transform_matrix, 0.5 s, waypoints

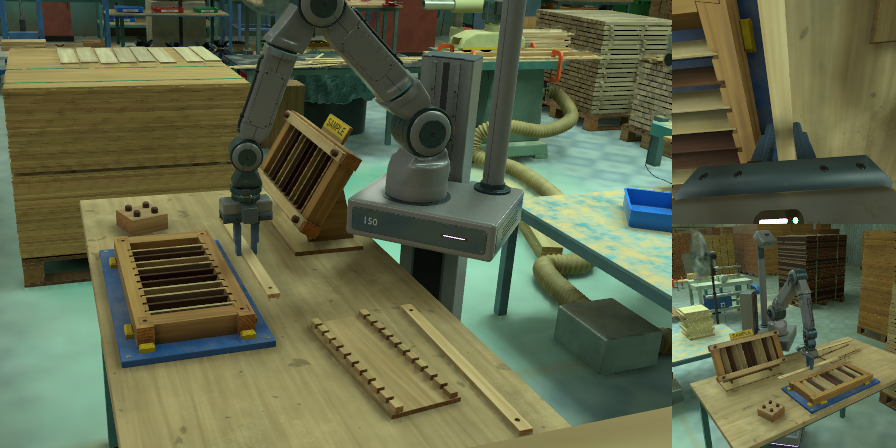R 334 -300 79, 0 1 -100, -70 71 1, 25. Base. Camera 1730 534 754, -86 -38 -35, -42 91 4
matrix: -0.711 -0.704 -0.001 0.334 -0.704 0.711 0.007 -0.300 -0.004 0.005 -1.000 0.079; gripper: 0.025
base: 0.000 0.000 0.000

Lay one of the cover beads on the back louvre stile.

matrix: -0.710 -0.704 -0.002 0.406 -0.704 0.710 0.007 -0.319 -0.003 0.006 -1.000 0.101; gripper: 0.015
